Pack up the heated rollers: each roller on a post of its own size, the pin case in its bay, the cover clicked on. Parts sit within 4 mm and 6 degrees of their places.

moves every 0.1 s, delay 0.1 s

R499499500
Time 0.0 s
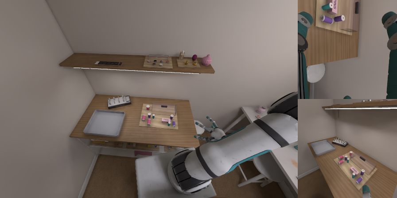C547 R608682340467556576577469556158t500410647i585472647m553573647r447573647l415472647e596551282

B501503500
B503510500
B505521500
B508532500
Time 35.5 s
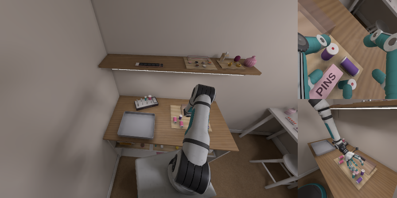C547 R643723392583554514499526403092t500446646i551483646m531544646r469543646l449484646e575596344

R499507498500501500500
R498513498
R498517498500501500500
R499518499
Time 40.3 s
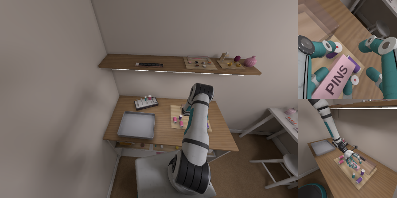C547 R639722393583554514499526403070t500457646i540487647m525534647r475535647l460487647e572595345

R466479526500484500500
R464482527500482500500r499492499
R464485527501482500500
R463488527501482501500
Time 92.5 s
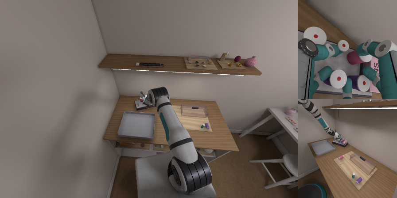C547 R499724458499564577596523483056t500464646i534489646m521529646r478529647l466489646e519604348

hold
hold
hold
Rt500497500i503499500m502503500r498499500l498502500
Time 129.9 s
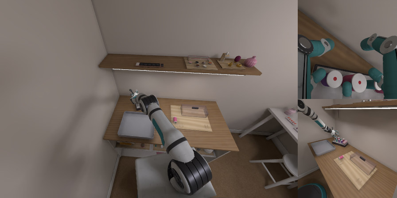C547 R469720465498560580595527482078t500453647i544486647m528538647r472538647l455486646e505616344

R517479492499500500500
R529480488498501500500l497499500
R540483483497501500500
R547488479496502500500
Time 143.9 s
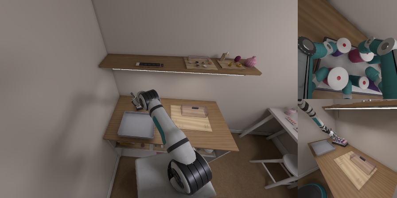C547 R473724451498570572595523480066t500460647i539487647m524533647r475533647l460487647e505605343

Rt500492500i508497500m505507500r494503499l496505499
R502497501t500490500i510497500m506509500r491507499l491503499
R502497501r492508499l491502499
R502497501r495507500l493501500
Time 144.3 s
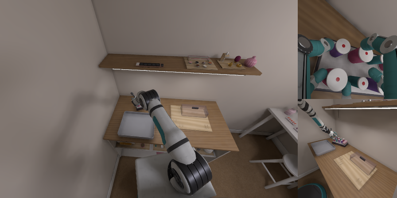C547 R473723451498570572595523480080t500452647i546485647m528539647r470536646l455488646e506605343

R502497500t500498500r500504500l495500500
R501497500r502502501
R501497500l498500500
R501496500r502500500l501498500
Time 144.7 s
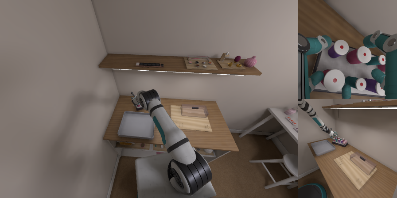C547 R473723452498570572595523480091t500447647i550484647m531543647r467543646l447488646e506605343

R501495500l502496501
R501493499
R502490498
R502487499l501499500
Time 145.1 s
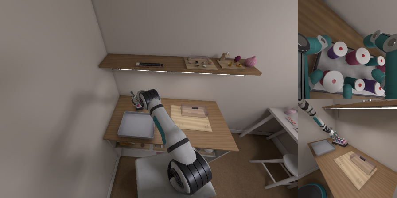C547 R473721452498570572595523480090t500447647i550484647m531543647r469543646l448484647e506604343

R502484499t500498500i502499500m501501500r499501500l499499500
R506480499t500495500i505498500m503504500r497504500l496498500
R513475499t500492500i508497500m505507500r495507500l492497500
R526474500t500490500i510497500m506509500r494509500l490497500
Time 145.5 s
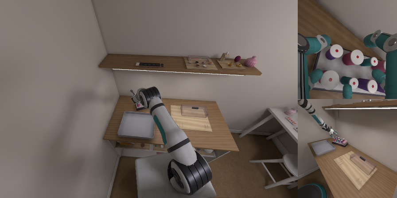C547 R474715452498569572595523480093t500445647i552483647m532544647r468544646l448483647e507598342

R538474500501501500500t500489500i511496500m507509500r493509500l489497500
R546477500t500489500i511496500m507509500r493510500l489497500
R549480499501501500500t500489500i511496500m507509500r493510500l489496500
R551483499502501500500t500490500i510497500m506509500r494509500l490497500
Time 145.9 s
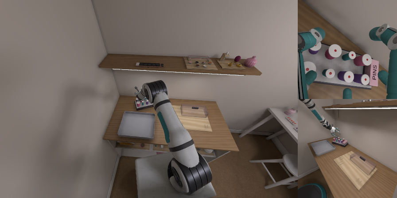C547 R488704453499569573595523480119t500432647i564479647m540554647r460555647l435479647e515587342

R551485499502501500500
R552487499
R552488498501501500500r499501500
R553490497502502500500
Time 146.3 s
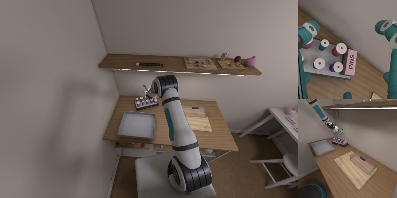C547 R510698453500567574595523479139t500422647i574476647m545563647r455563647l426476647e526578341

R553491497
R553492497502501500500
R553492497
R553493496501501499500
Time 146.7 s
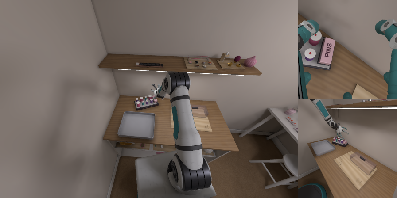C547 R532694452501565576595524478140t500422647i574476647m545563647r454563647l426476647e537574340

R553493496502502499500
R552495495
R552496495502501500500
R553496494502501500500
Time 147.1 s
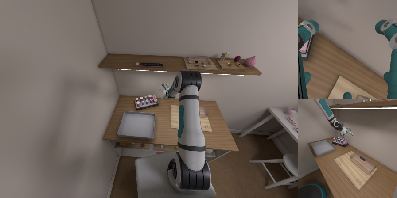C547 R555692451503564577594524477140t500422647i574476647m545563647r454563647l426476647e549571339

R553497493
R552497493501501500500
R552498493502502500500
R552499493
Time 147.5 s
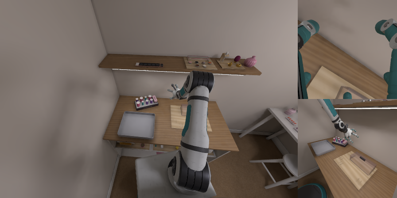C547 R577691448503562578594524477140t500422647i574476647m545563647r454563647l426476647e561571337

R551501492502501500500
R551502491502501499500
R551502491502502499500
R551505491
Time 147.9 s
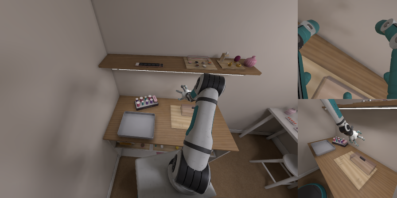C547 R600691445505560580594525476140t500422647i574476647m545563647r454563647l426476647e572574335

R551507490501501500500
R550509490502501500500
R547512490
R539516491501501500500
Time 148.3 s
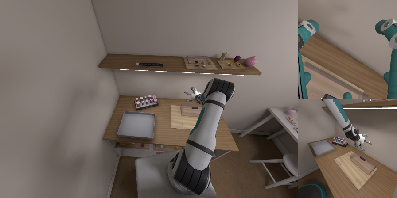C547 R619694442506559581593525475140t500422647i574476647m545563647r454563647l426476647e584581333

R530518493
R518517495501501499500
R508513497
R502506498
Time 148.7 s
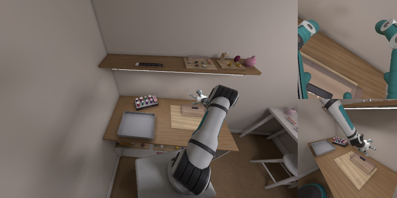C547 R635702439507557582593525474140t500422647i574476647m545563647r454563647l426476647e591590333

hold
R499499499
hold
hold
hold
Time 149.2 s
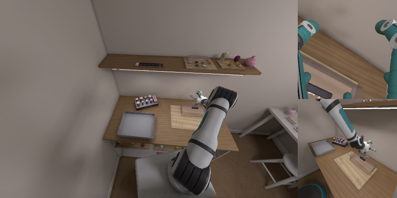C547 R636704439508557582593525474140t500422647i574476647m545563647r454563647l426476647e592592333

R498498498
R497498498
hold
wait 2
R499500497
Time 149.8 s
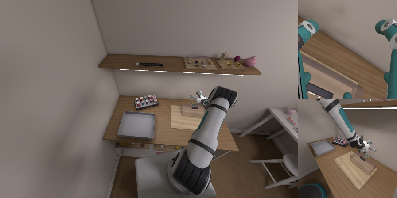C547 R636704439508557582593525474140t500422647i574476647m545563647r454563647l426476647e592591333

R499503494
R499505491500501500500
R498507491
R498513494
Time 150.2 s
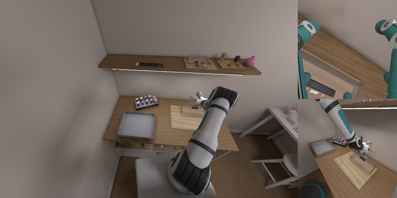C547 R635706436508557582593525473140t500422647i574476647m545563647r454563647l426476647e592591333

R499519497
R499519498
R499515499t500503500r501499500l500500499
R499510499t500506500i496501500m498497500r503496500l504501500
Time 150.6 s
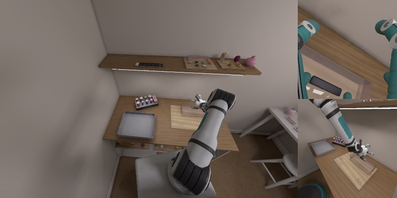C547 R635714436508557582593525473140t500422647i574476647m545563647r454563647l426476647e593596334

R499506499t500509500i493502500m496494500r505493500l507502500
R499503498t500510500i490503500m494492500r506492500l509503500
R499502497i491503500m494492500r502496500l510503500
R499501497t500504500i497501500m498497500r499500500l499500500
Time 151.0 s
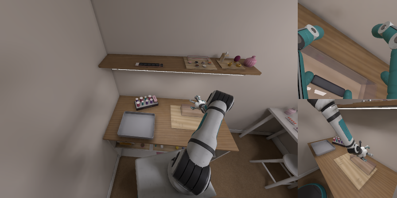C547 R635717435508557582593525473122t500433647i566478647m541557647r460557647l433478647e594599335

R499501498t500502500i497501500m498497500r498501500
R499501497t500498500
R499501497t500500499
R499501497t500498500i498501500r501497500l503501500
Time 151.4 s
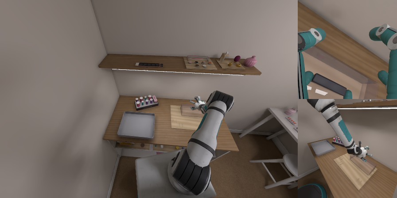C547 R635718435508557582593525473119t500434647i562480647m538553647r459558647l431477647e594600335

Rt500502500i496502500m498496500r504494500l506502500
R499500498
Rt500503500i495501499m497496499r503494500l506503500
Rt500502500i497501500m498497500
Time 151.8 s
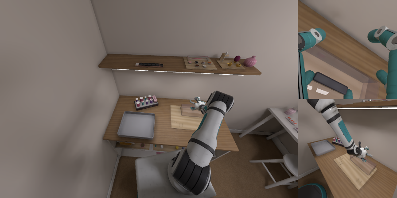C547 R635719434508557582593525473114t500435647i559481647m537550647r462556647l435477647e594600335

hold
Rt500499500i504498500m503504500r500496500
Ri505498500m503504500l504504500
R500497499r500495500l505504500
R500496499r501494500l506505500
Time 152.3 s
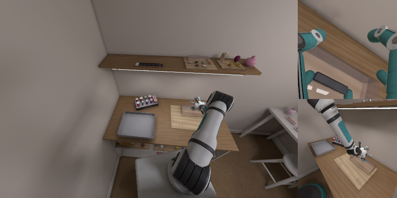C547 R635719434508557582593525473114t500436647i560480647m537551647r462556646l436477646e594601335

R499493499r501493500
R499490498l506506500
R499486498r501492500l506506500
R499483499r501491500l507506500
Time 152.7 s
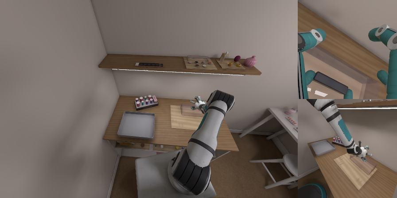C547 R635717434508557582593525473115t500436647i561480647m538552647r462556646l436478646e594599334

R499482499l507507500
R499483499r501490500l507507500
R499486498l508508500
R500489499r501489501
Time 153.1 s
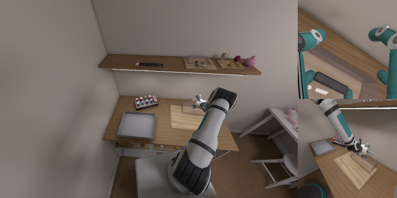C547 R635710434508557582593525473114t500436647i561480647m538552647r462555646l437478646e593593333

R500493499l508509501
Rr501488500
Rr501487500l508510500
Rl509510500
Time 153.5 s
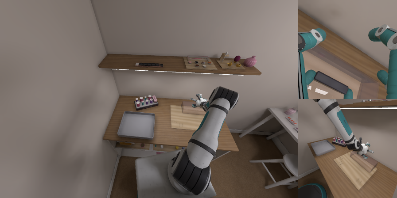C547 R635708434508557582593525473114t500436647i561480647m538552647r462555647l437478647e593591333

Rr501486500
Rl509511500
Rr500485500
R498495499r500485499l509512499
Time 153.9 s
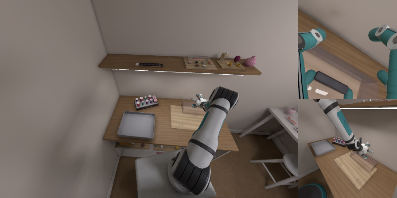C547 R635708434508557582593525473114t500436647i561480647m538552647r462555647l438478647e593591333

R497490499r500484499
R494485500l510513499
R490481502r500483499
R482478505
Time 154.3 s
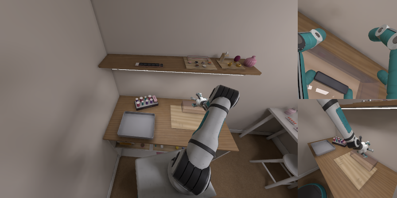C547 R633704435508557582593525473114t500436647i561480647m538552647r463555646l438478646e592589332

R475477507500498500500l510514499
R467477510500497500500r499482499
R462478511500497500500l511515499
R457480512499496500500
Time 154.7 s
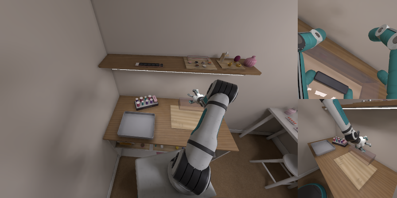C547 R624696438507557582594525475114t500435647i561480647m538552647r463554646l438478646e586581332

R455482512500496500500r499481499l511516499
R455483513500496500500
R455485512500496500500r499480499
R454486512500496500500l511517499
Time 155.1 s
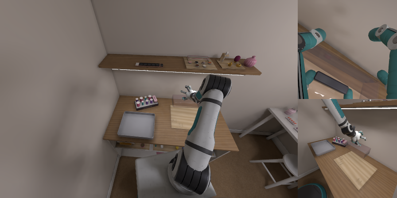C547 R603688445502557582595525481114t500435647i561480647m538552647r463554646l438478646e576574334

R454487511500495500500r499479499
R453488511500495500500l512518499
R453489511500496500500r498479499
R453490511500496500500r498478498l512518498
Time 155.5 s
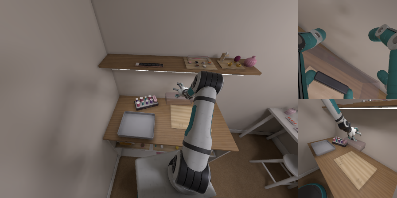C547 R583683450496557582596525487114t500435647i561480647m538552647r463554646l438478646e566570335

R453491510500496500500l512519498
R453492510500496500500
R453492509500495500500r498477498l512520498
R453493509500495500500l513520498
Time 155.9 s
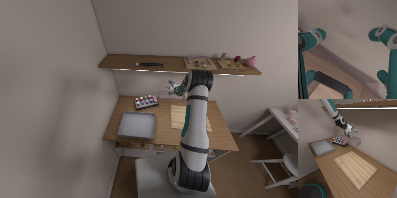C547 R562680455492557581597525492114t500435647i561480647m538552647r463554646l438478646e557569336

R453493509500496500500r498476498
R452495508500496500500l513521498
R452496508500496500500r498475498
R452497508500495500500
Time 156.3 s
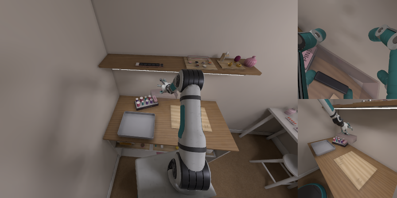C547 R541678460487557581597524499114t500435647i561480647m538552647r463554646l438478646e548569337

R453499507500495500500l513522498
R453500507501496501500r497474498
R453502506500496500500
R453503506500496500500l514523498
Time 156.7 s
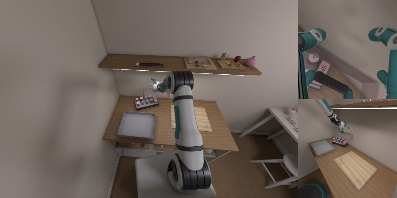C547 R520679464482557580597525505114t500435647i561480647m538552647r462554646l438478646e539572339

R454506505500496500500r497473498l514523497
R459509504500496500500l514524497
R465512503500496500500r498472497
R474515502r498472497
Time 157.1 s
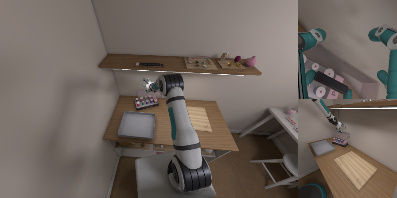C547 R501683466477557579597524510114t500435647i561480647m538552647r462554647l438478646e531577342

R482517501r498471497l515524497
R491515500l515525497
R497511499
R500505498r498470497
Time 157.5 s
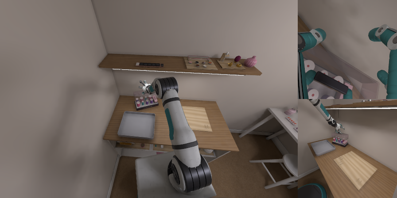C547 R494690467476557578596524512114t500435647i561480647m538552647r462554647l438478646e526584344

R501501498l515526497
Rr498469496l516526496
hold
Rl516527496
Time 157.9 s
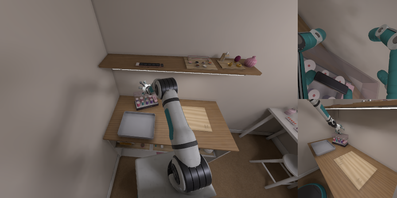C547 R494691467476557578596524512114t500435647i561480647m538552647r462554646l438478646e526585345

R502502499r498468496
R502507500
R503513500500500501500
R503518500r498467496l517528496
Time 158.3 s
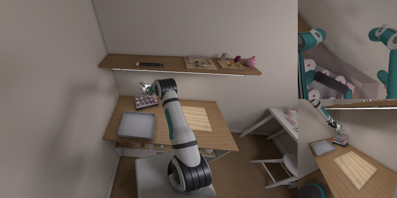C547 R494693467476557578596524512114t500435647i561480647m538552647r462554646l438478646e526587345

R503523499500499501500
R503524500r499467495
R504520500r499466495l517529495
R503516499499500501500
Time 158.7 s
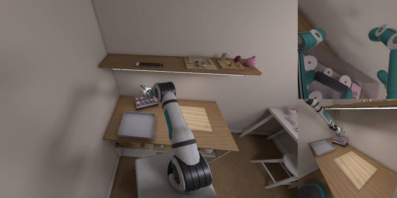C547 R495704468475557578596525513114t500435647i561480647m538552647r462554646l438478646e526594348

R502510499r498466495l518529495
R502506499l518530495
R501504499r498465495
R501503499
